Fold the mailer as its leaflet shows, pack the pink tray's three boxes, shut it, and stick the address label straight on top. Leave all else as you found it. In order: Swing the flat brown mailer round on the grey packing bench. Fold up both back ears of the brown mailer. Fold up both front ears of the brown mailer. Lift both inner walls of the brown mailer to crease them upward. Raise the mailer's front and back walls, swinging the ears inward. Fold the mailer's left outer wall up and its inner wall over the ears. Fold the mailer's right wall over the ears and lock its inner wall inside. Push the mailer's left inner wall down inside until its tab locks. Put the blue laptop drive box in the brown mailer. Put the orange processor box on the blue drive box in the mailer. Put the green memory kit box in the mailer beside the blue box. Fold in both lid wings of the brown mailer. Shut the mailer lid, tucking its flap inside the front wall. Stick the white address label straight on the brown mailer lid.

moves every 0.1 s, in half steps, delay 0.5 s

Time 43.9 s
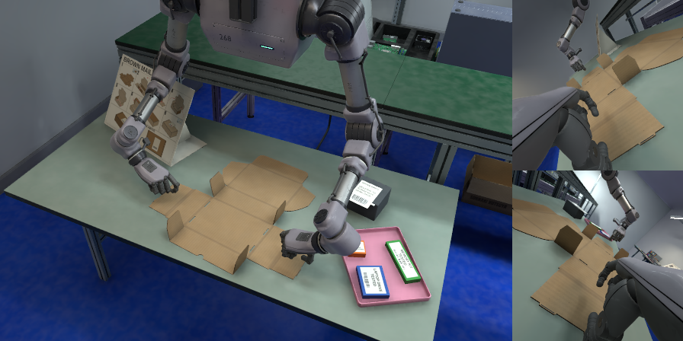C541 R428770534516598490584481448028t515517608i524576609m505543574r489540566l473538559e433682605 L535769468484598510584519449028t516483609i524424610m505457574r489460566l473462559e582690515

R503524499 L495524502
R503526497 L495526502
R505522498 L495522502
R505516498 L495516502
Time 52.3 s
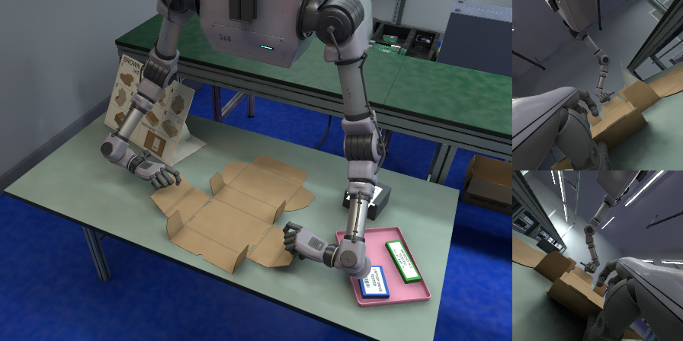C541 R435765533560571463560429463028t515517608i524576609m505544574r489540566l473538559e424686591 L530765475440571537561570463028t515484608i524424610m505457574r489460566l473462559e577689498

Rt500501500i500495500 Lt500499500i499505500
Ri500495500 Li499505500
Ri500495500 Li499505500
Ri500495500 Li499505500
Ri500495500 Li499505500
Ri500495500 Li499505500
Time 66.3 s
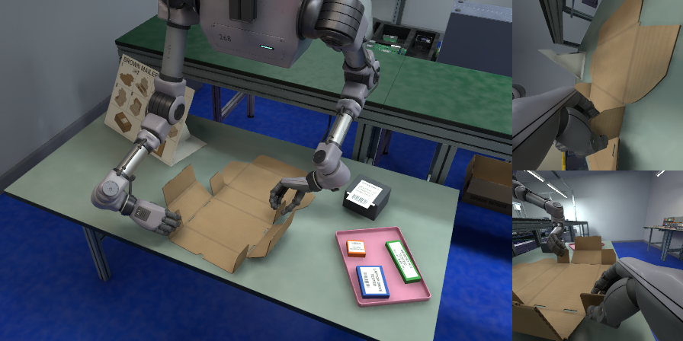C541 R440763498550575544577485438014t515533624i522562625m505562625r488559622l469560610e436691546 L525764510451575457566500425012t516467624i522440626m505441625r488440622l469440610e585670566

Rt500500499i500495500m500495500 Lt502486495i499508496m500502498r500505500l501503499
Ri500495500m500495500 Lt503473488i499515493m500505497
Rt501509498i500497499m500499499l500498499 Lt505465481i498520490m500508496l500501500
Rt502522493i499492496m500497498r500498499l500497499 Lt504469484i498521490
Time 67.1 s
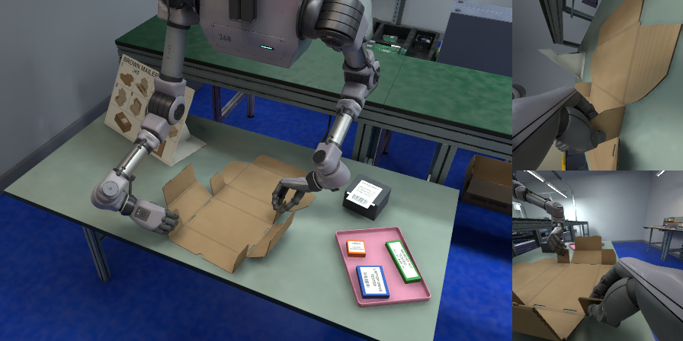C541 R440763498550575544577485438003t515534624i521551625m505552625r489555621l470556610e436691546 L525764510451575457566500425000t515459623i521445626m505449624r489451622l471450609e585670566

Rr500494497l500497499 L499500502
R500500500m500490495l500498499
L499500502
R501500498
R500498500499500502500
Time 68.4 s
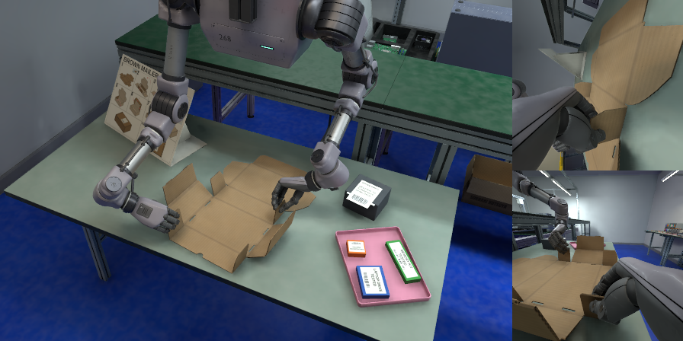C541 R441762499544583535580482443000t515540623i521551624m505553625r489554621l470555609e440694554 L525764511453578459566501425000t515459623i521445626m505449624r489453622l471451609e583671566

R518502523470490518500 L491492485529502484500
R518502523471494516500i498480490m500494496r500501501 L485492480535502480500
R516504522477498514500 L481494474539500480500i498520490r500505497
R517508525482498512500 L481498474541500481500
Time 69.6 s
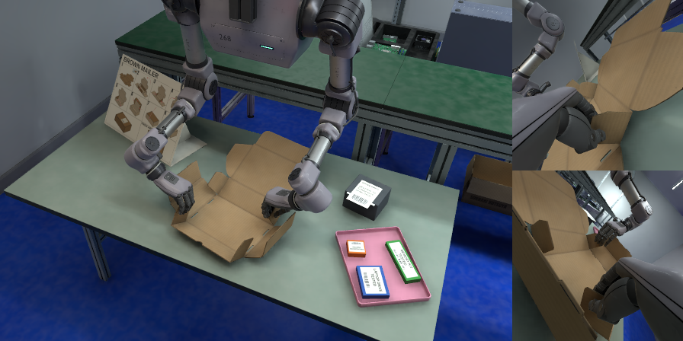C541 R449761510513598484595483473000t517541623i521554625m505550623r489551620l470555609e460692585 L519762502480597515568525431000t515460623i521447625m505449624r489451622l471451609e566689542

R501536507 L486534483514498493500
R496526500 L484538486511498494500t504471484i498521490m500509495r501507497
R495520498t499521489i498474489m500491496r500499500 L487534490511500494500
L491528496511500494500
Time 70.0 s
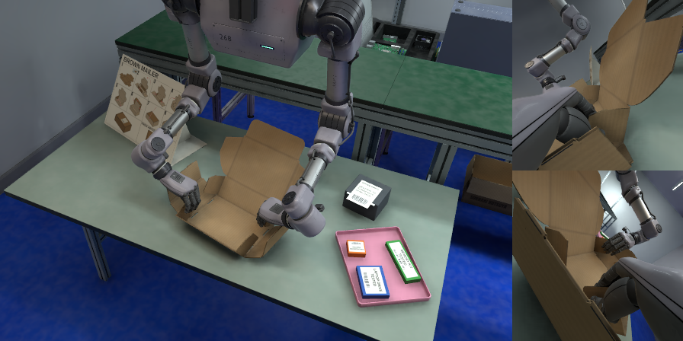C541 R453766514514598485595482473000t519548620i522560627m505553624r489551620l470555609e462691587 L516764497485591538571537439000t515458623i521446626m505448624r489450622l471451609e561694527

L493522501515500491500
R492514494 L494516504517500490500
Rr500499500 L496514505513500495500
hold
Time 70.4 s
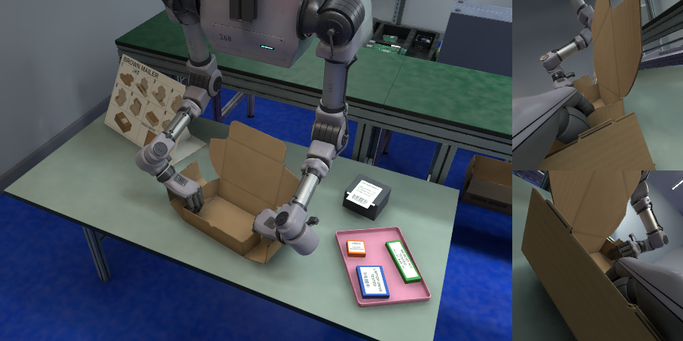C541 R454770516515598486594482473000t521549619i522560627m505553624r489550620l470555609e462691586 L513769493490587548574539445000t516457622i521445626m505447625r489450623l471451609e555695516

hold
R492514494504500500500
Rr500498499
hold
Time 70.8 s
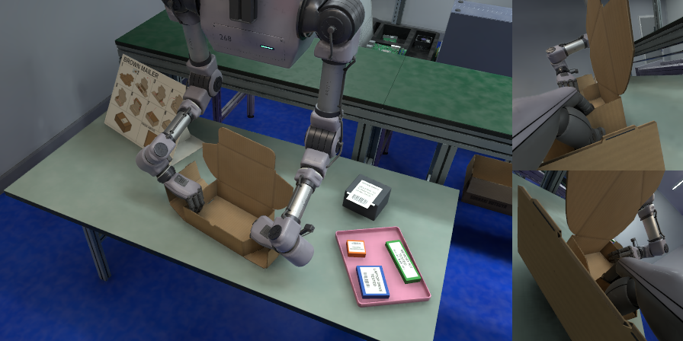C541 R454770516514598485595482473000t521549620i522560627m505554624r489549620l470555609e462691586 L513770492497582557577539449000t517456622i521444626m505447625r489449623l471451609e551695509

Rt499516492i498480493m500493498
R492512494t499506497i499493498m500498499r500500501
Rt500499500i500501500m500500499r500501500
Rm500500499r500501500l500501500
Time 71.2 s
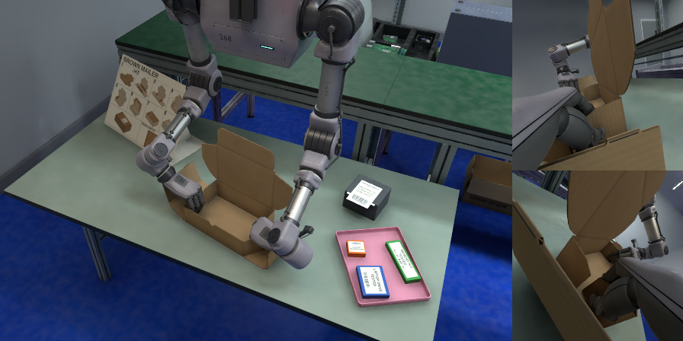C541 R454770516515598486595482473000t521549620i522560627m505553624r489548620l470555609e462691586 L513771492497581558577539449000t517456622i521444626m505447625r489450623l471451609e551695509

Rm500501500r500502500l500502500
Rt499498500i500500499r500502500
Rt499496501i500502499m500503500r500504500l499503500
Rt497488503i501505499m500508500r499508500l499506500
Rt494479504i501508498m500511500r499510500l497513501
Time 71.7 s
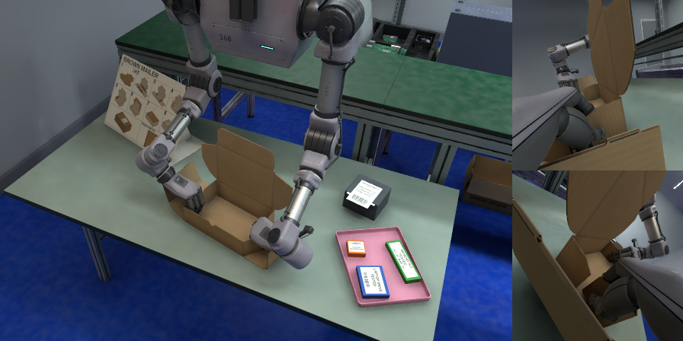C541 R454771516514598486595482473000t522549619i522563627m505555624r489549620l470555609e462691586 L513771492497582558577539449000t517456622i521444626m505447625r489450623l471451609e551695509

Ri500504499m500509501r499514501l497514501
Rt496490502i500501500l497513500
Rt497493502i500498500l498509500
R497500501500500500500t498494502
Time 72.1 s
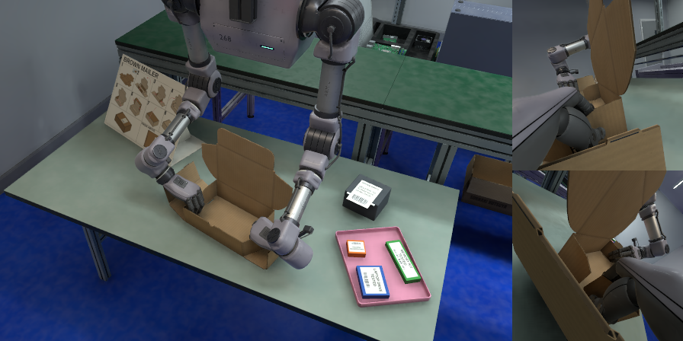C541 R454772516514598486595482473003t521544620i522565626m505558624r489553620l470557608e461692585 L513771492497582558577539449000t517456622i521444626m505447625r489450623l471451609e551695510

Rt498494502r500501500
Rt498494501
R497500501l500499500
R499498502500502500500
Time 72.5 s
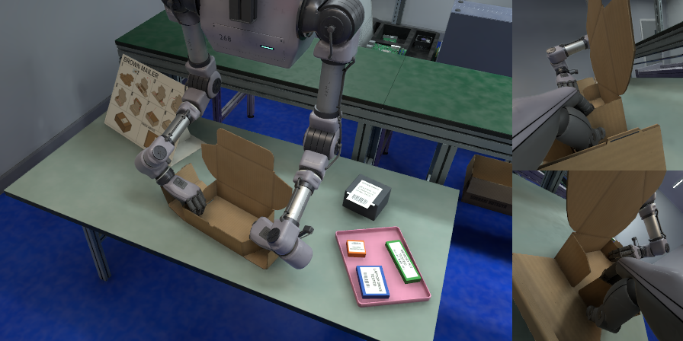C541 R454772515515598487595482472023t516530623i522569626m505567625r487566621l467572609e461692585 L513771492497582558576539449000t517456622i521444626m505447625r489450623l471451609e551695510

R504490506503518497500l500498500
R510476513507534494500l501497500
R513462519510542493500l501496500
R513448521510542493500t501502500l501496500
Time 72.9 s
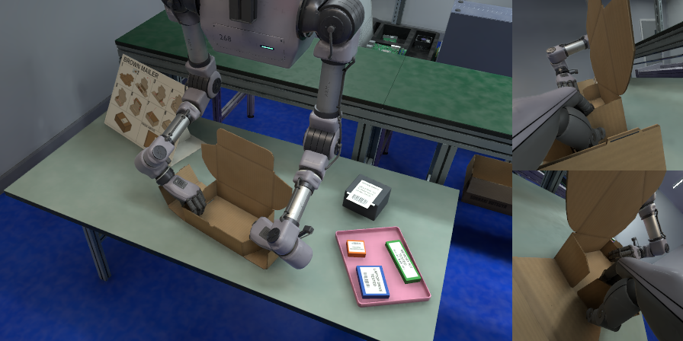C541 R453771515515598487595482473026t514526624i522568625m505567625r487567621l466575609e461692585 L513771492497582558576539449000t517456622i521444626m505447625r489450623l471451609e551695510

R509436519506528496500t501503499l501497500
R501428518
R495426522t501502500
R490428533
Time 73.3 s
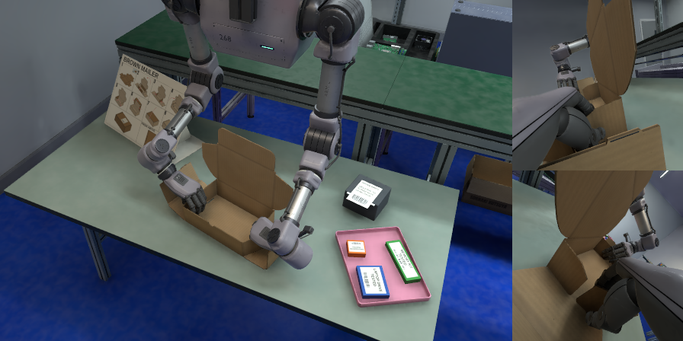C541 R455766517515598488586481453029t513523625i522568625m505567625r487567621l467572609e464689593 L513771492497582558576539449000t517456622i521444626m505447625r489449623l471451609e551695510

R489436545
R489446550
R494468534
hold
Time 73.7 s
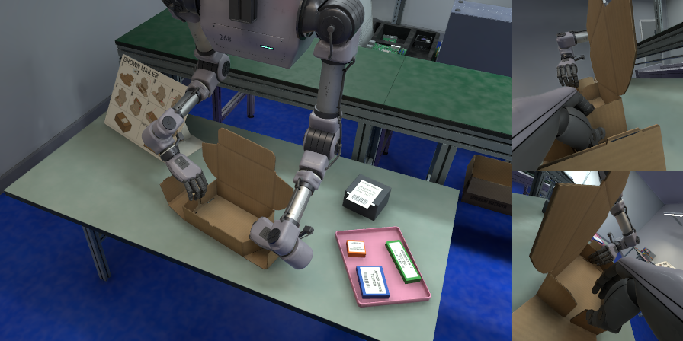C541 R456751521515598489579481442027t514526624i522568625m505567625r487567621l467569609e468684603 L513771492497581558576540449000t517456622i521444626m505447625r489449623l471451609e551695509

R500500500
hold
hold
hold
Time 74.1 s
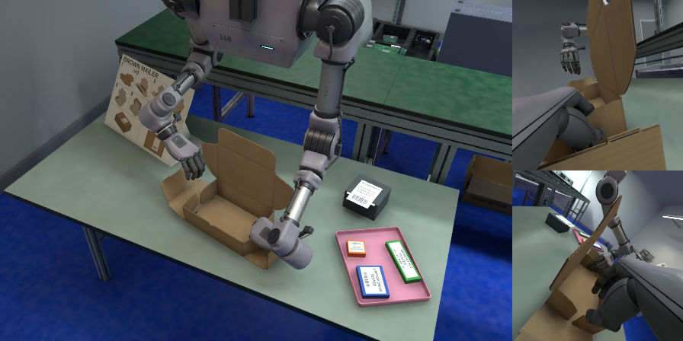C541 R454740530515598489579481442026t515526625i522568625m505567625r487567621l467569609e461676616 L513771492497581558576540449000t517456622i521445626m505447625r489449623l471451609e551695509

R497500503
hold
hold
hold
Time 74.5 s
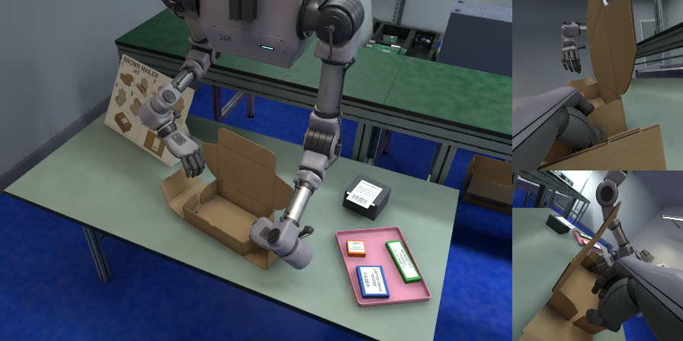C541 R455739530515598489579481442026t515526625i522568625m505567625r487567621l467569609e461676616 L513771492497582558576540449000t517456622i521444626m505447625r489449623l471451609e551695509

R472508523499502497500t500497500i500503500m500504500r500504500l499503500
R444516543497500497500t500493500i501507500m500507500r499507500l499506500
R421520559495500496500t500490500i501510500m500510500r499510500l498509500
R418524562494500493500t500489500i501511500m500511500r499511500l498511500
R423530560495500491500t500491500i501508500m500509500r499509500
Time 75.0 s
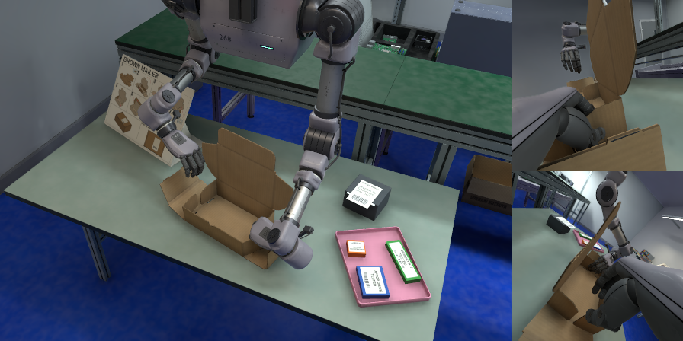C541 R454739530515598489579481442026t515526625i522568625m505567625r487567621l467569609e460676617 L513771492497582558576540449000t517456622i521444626m505447625r489449623l471451609e551695509

R428536554493500490500l499505500
R441550544488500484500i500502500
R454562535483500475500
R474566519477502468500
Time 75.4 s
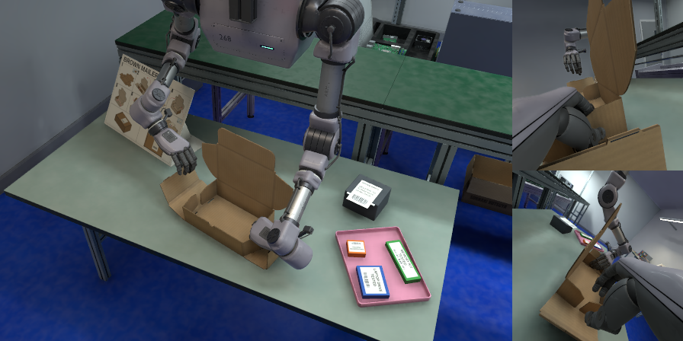C541 R443743539518597486578477442042t515519625i523576625m505575625r487576621l466576609e428663627 L513771492497582558576540449000t517456622i521444626m505447625r489449623l471451609e551695509

R491568505474500465500
R500562500475500467500
R506552496478500471500
R520532489486500477500
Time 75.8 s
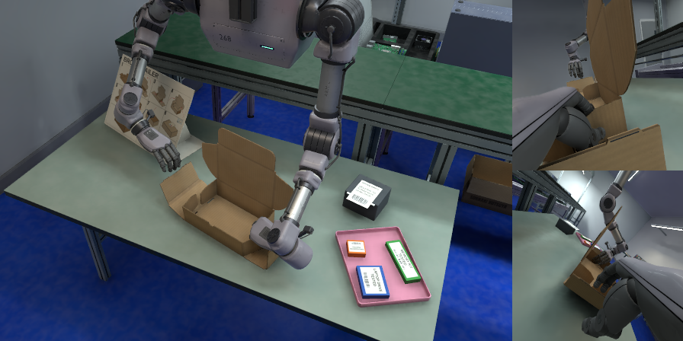C541 R428753550528594479575465445055t515512625i524582625m505582625r486583621l464583609e415660622 L513771492497582558576539449000t517456622i521444626m505447625r489449623l471451609e551695510

R539512476493498486500
R550504470495498491500
R554500461495500491500
R552494462493500490500
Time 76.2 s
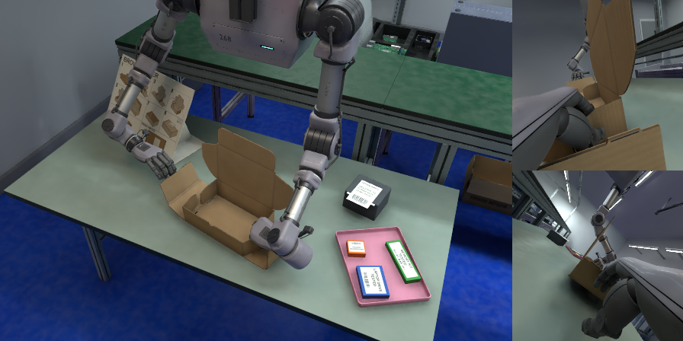C541 R427765550550578462563437454056t515512625i524582625m505583625r486583621l464583609e420679602 L513771492497582558576539449000t517456622i521444626m505447625r489450623l471451609e551695509

R548488466491500490500
R543482471495500491500
R540474474498500495500
R537470475
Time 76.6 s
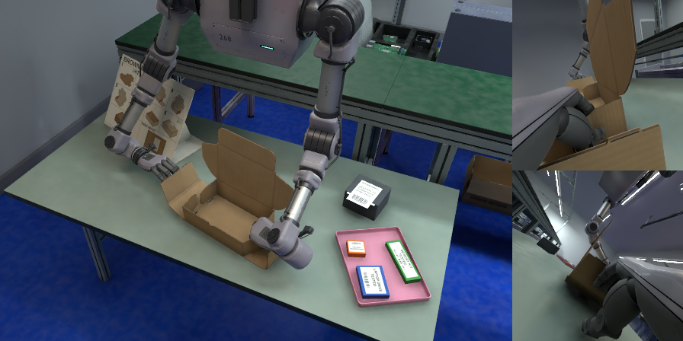C541 R437768543558568456555427459056t515512625i524582625m505582625r486583621l464583609e426684595 L513770492497581558576540449000t517456622i521444626m505447625r489449623l471451609e551695509

R535468476
R537472475503500503500
R541480472509500510500
R542488470515500520500i500502501
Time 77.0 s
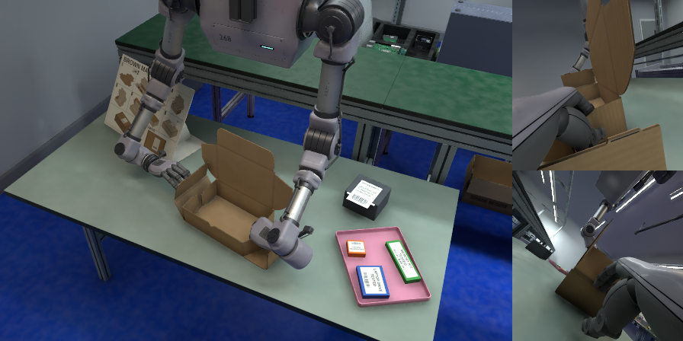C541 R446765536563562453550422463055t515512625i524582625m505582625r486583621l464583609e430686595 L513771492497582558576539449000t517456622i521444626m505447625r489450623l471451609e551695510

R551498463520500529500i501507502
R554506462525500537500i501514502m500511503
R548512466530500542500i502523503m500516505
R535518474530502542500i503530503m500521506
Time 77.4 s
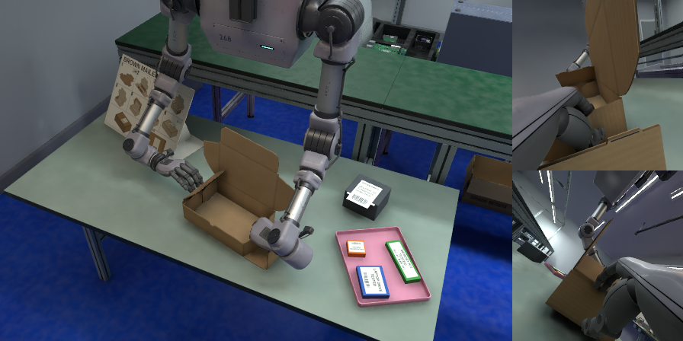C541 R455758530562564455551423462052t515512625i523578625m505580624r486583621l464583609e438684603 L513771492496581558576540449000t517456622i521445626m505446625r489448624l471451609e551695509

R530520476528502541500i503536504m500526507
R518522484521502531500i504543505m500504500
Ri505549505m500495499
Ri505553504
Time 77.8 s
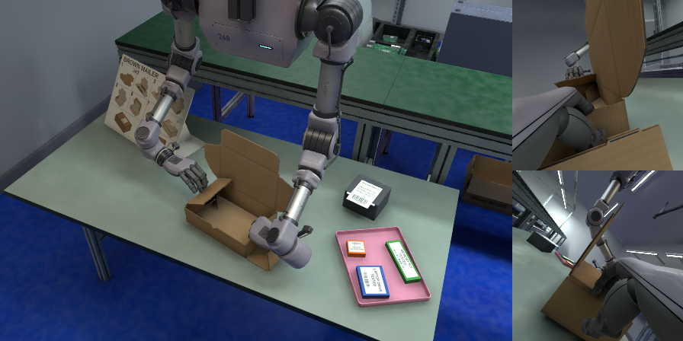C541 R460757526548580465565441453039t515512625i522562622m505568620r486583621l464583609e447682608 L512770492497582557576539448000t516458622i521447625m505446625r489446625l471451609e551695510

Ri505555503 L499510508
Ri505556502m500498500
R514522489i505555502
hold
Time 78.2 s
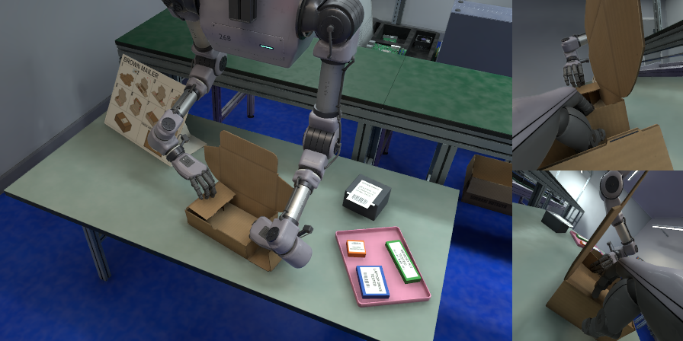C541 R463757524523596483577471443046t515512625i521557617m505589626r486583621l464583609e468683605 L513771492498582557576538448000t516458622i521447625m505446625r489446624l471451609e551695510

hold
R514506489486502483500
R514496489472500464500
R501496498468500458500i500501501
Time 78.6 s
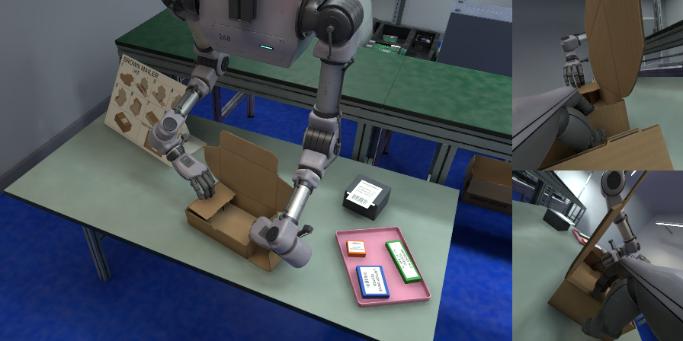C541 R462758525523596484577472443045t515512625i522560617m505583626r486583621l464583609e467683605 L513771492498582557576538448000t516458622i521447625m505446625r489446625l471451609e551695510

R494498504470502458500i498475505
R497500501481502474500t500511499i498482505m500497499r500501500l500501500
R497500501493500490500t500510499
Ri500500501r500500501
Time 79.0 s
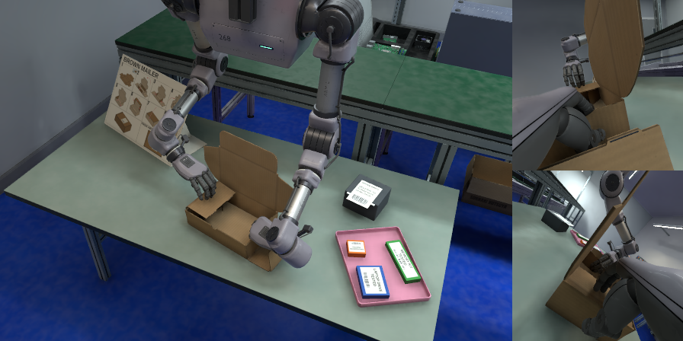C541 R465758523532592477574461446068t515512625i526607622m505582625r486583621l464583609e460683606 L514771491498583556576538448000t516458622i521446625m505446625r489447624l471451609e551695510

Rt500506499i500498500m500498500r500498500l500498500
Rm500498500
R499504502501500503500i500498500r500498500
R503508499510500513500t500505500i500498500m500497500r500498500l500498500
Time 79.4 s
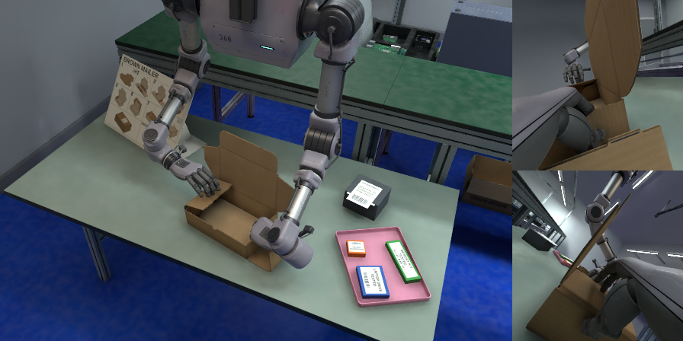C541 R465756522551577461562436454057t515514624i525591625m505581625r486583621l464583609e450684605 L513771491497582557576538448000t516458622i521447625m505446625r489447624l471451609e551695510

R506510496518500523500
R509510495522500529500m500497500r500498500
R510510493523500532500t501503500m500499500l500499500
R508510492523500532500t501502500i500501500
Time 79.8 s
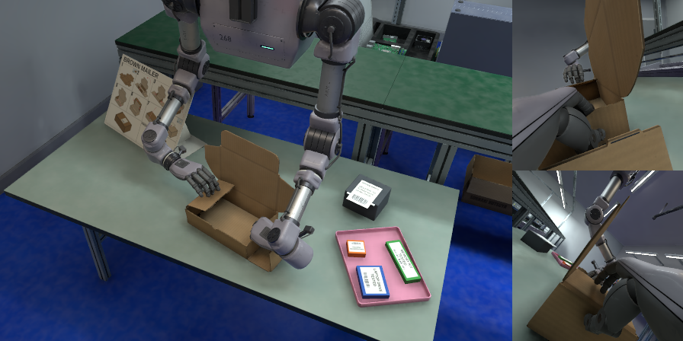C541 R465756522552577462562436455051t515519624i524590626m505579625r486582621l465582609e450684605 L513770491497582557576539448000t516458622i521447625m505446625r489446624l471451609e551695510

R507510494520500529500t501501500m500501501
R503508499512500516500t499500500i500502500
Rt499500500
R499502502t499500500
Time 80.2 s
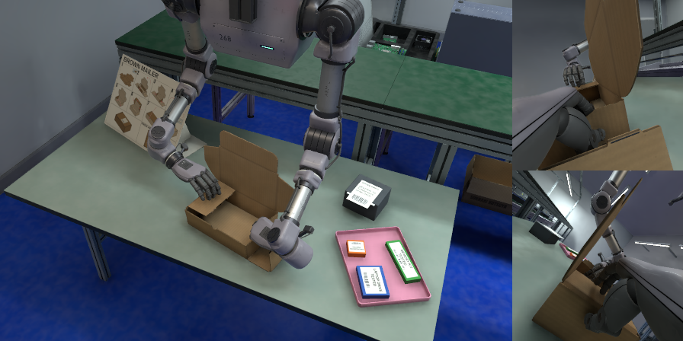C541 R466759521537589473572454448048t515519624i524588626m505576625r486580622l465580609e463684604 L513771491497582557576538448000t516458622i521446625m505446625r489447624l471451609e551695510

Ri500501500
R499502502t500504500i500499500
R498506504501500503500t500508499i500497500m500499499
R496512505505500504500
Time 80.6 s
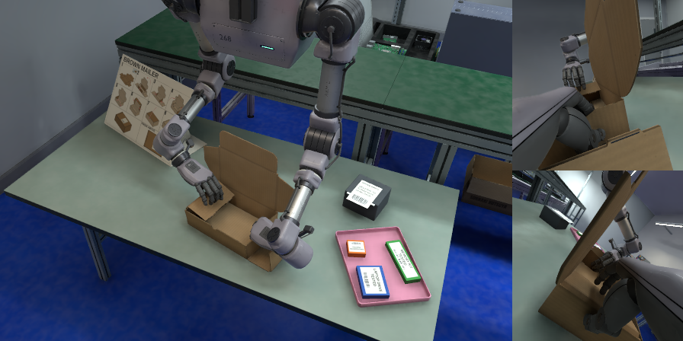C541 R467760520522596484577472443050t515518624i524590626m505578625r486579622l465580609e473684600 L513771491497582557576538448000t516458622i521446625m505446625r489447624l471451609e551695510

R496514505505500504500m500497499r500499500l500499500
R498516504504500506500t500504500
R498520504504500506500i500499500m500496500
R498520504t501503500r500499500l500499500
